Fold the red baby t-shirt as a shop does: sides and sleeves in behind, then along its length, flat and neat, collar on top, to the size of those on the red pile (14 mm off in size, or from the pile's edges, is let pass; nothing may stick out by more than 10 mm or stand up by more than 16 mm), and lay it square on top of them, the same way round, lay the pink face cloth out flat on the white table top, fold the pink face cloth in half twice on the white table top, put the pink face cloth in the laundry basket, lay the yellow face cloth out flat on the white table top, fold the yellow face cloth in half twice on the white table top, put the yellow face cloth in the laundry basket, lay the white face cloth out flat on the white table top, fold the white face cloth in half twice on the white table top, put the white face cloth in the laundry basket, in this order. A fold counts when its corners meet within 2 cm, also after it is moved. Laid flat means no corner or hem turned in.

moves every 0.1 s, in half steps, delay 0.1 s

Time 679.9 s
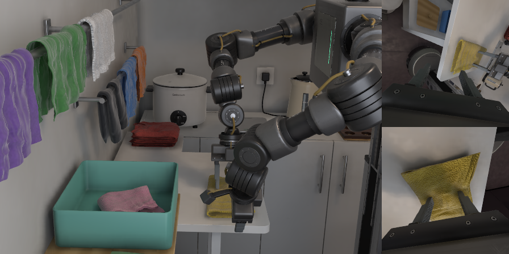C518 R531659603499597476600500497059e528568676 L532649542501576565502435576070e578557479

R492502470500498500500
R492502470
R492502470
R492502473
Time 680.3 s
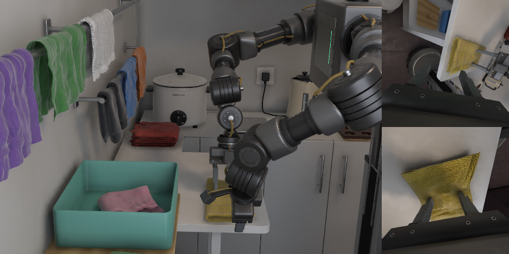C518 R530659598499597476600500498059e529568670 L532649542501576565502435576070e578557479

R493502475500498500500
R495502479
R495502482
hold
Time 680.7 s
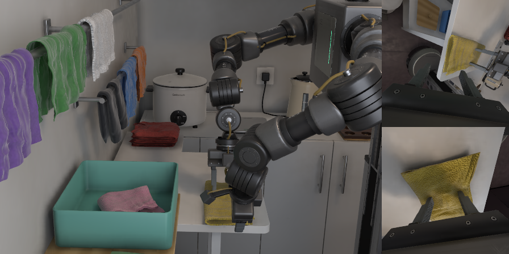C518 R529659593500597476600500499059e531568666 L532649542501576565502435576070e578557479

hold
hold
R499502497497500501500
hold
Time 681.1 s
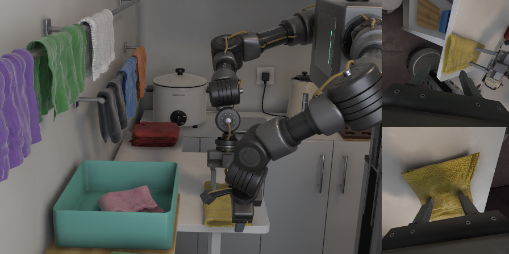C518 R528659592500597476600500499059e531568664 L532649542501576565502435576070e578557479

R499502497497500501500
R498502492497500501500
R499502484496502499500
R499502480496502499500
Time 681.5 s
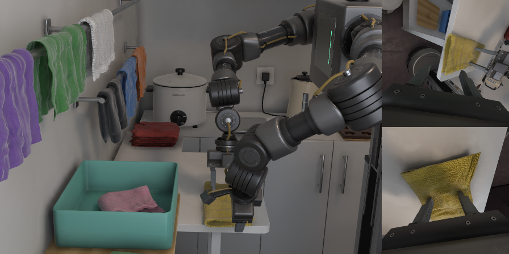C518 R528659591499597475600500499059e531568665 L532649542501576565502435576070e578557479

R500502478496502499500
R500502478496502499500
R498502482
R498502489497502501500
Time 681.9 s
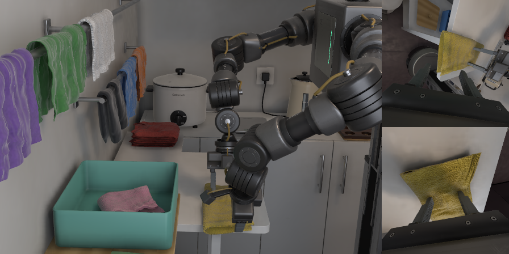C518 R528659587499596472600500497059e532569663 L532649542501576565502435576070e578557479

R499502494
hold
hold
R501476503
R503454507501500498500
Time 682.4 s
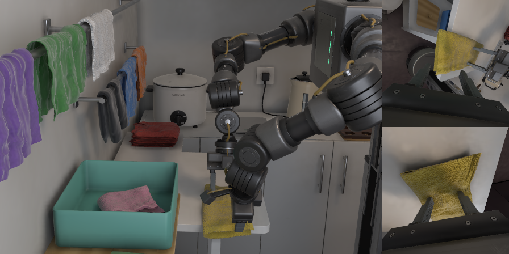C518 R528659586499596472600500497059e532569663 L532649542501576565502435576070e578557479

R505446525502498501500
R507454546502494501500
R507460561501492503500
R507460563499492502500
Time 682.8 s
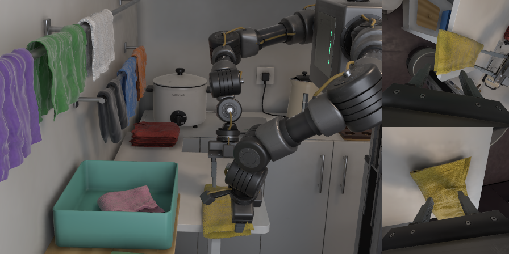C518 R528650591499596472600501498059e529564668 L532649542501576565502435576070e578557479

R507462563501490503500
R509462565501490503500e483468559
R512472574501484503500e485470570
R516480589499480504500e487474589
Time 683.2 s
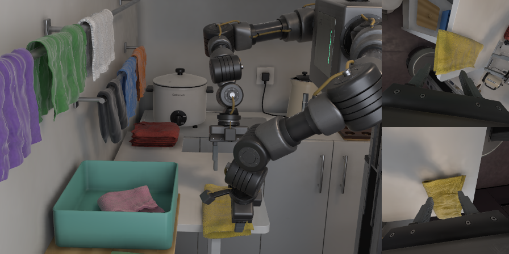C518 R530643603499596472600503504059e525559680 L532649542501576565502435576070e578557479

R518486597498476506500
R518486600500476507500
R518486600500474507500
R518486597500476507500
